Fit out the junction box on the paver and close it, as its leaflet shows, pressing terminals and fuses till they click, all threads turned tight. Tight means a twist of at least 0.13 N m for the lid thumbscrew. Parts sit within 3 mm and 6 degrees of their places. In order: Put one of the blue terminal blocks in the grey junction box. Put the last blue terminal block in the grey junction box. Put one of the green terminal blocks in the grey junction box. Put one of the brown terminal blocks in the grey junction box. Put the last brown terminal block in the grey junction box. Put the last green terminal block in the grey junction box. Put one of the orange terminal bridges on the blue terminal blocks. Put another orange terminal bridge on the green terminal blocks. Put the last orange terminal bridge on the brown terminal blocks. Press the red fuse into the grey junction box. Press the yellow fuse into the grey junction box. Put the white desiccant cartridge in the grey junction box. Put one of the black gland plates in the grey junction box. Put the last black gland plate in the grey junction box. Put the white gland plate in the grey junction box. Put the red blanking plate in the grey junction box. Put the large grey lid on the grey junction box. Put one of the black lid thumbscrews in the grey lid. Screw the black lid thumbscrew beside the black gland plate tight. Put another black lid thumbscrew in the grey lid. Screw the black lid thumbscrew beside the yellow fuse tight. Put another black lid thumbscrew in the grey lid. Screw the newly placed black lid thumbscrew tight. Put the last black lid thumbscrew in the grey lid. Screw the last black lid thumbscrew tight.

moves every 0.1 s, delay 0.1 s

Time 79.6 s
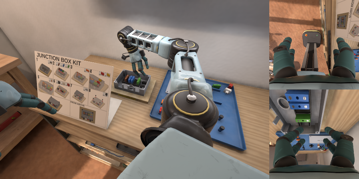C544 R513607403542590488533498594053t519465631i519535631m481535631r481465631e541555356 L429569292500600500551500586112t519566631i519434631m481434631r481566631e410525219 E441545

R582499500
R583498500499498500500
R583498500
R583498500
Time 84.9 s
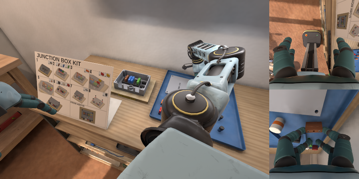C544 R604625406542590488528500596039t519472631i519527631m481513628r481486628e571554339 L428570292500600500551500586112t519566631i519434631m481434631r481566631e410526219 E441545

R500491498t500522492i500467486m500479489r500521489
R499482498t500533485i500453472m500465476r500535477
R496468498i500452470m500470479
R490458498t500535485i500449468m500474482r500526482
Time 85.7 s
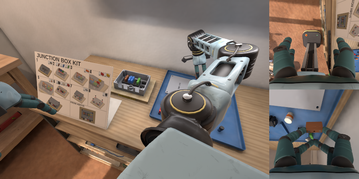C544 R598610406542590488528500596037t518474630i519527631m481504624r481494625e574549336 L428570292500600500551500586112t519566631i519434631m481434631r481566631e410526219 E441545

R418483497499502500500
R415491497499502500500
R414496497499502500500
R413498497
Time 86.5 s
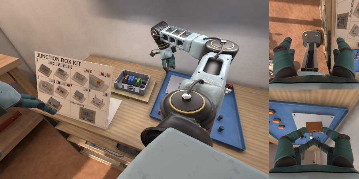C544 R548603405542590487531499595037t518474630i519527631m481504625r481494625e564551346 L428570292500600500551500586112t519566631i519434631m481434631r481566631e410526219 E441545

R413499496499502500500
R413499496e441508524 Le501500501
R414499497500502501500e436503521
R414498497e432498517
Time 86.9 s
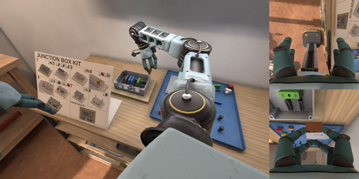C544 R521603404542590485533501594037t518474630i519527631m481504625r481494625e548555354 L428570292500600500551500586112t519566631i519434631m481434631r481566631e410526219 E441545

R417500497501502500500e428497511
R422505497
R440512497
R460517498
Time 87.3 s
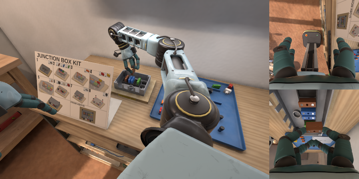C544 R495604403541590484535501594037t518474630i519527631m481504625r481494625e527554358 L429570292500600500551500586112t519566631i519434631m481434631r481566631e411525218 E441545

R480516498
R492512498501500501500
hold
hold
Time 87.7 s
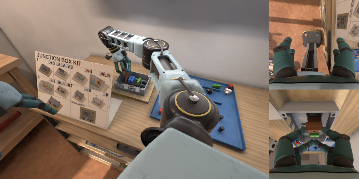C544 R486608403542590484535500594037t518474630i519527631m481504625r481494625e517556357 L429570292500600500551500586112t519566631i519434631m481434631r481566631e411525218 E441545

hold
hold
hold
hold
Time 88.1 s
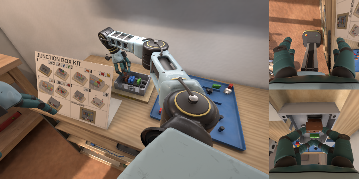C544 R485609403541590484535500594037t518474630i519527631m481504625r481494625e517556357 L429570292500600500551500586112t519566631i519434631m481434631r481566631e411525218 E441545

hold
hold
R501499498i499449468m500475481r500526481
Ri499449468
Ri499449467
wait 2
R500503499501500498500
R499508499502499497500
R499515499
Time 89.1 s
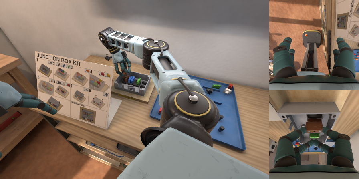C544 R485609403541590484535500594037t518474630i519527631m481504625r481494625e517556357 L429570292500600500551500586112t519566631i519434631m481434631r481566631e411525219 E441545

R500519499t500533486i499449467
R501519498501500499500i499449467
R501516498501500500500i499449467
Ri499449467
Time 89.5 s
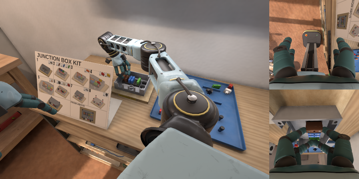C544 R485615404544589486535498594037t518474630i519527631m481504625r481494625e515558357 L429570292500600500551500586112t519566631i519434631m481434631r481566631e411525218 E441545

Ri499449467
Ri499449467
Ri499449467
Ri498449467
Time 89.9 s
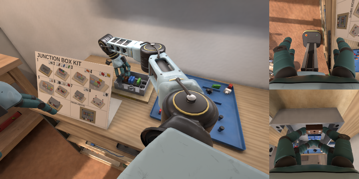C544 R485617404543589487535497594037t518474630i519527631m481504625r481494625e515559357 L429570293500600500551500586112t519566631i519434631m481434631r481566631e411525219 E441545

Ri498449467
R501501498i498449467
R501495498i498449467
R501488498i498449467
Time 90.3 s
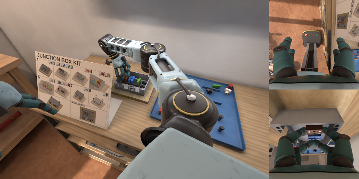C544 R485617404543589487535497594037t518474630i519527631m481504625r481494625e515559357 L429570293500600500551500586112t519566631i519434631m481434631r481566631e411525219 E441545

R501482498i498449467
R501479498i498449467
R501483498i498449467
R501489498i498449467
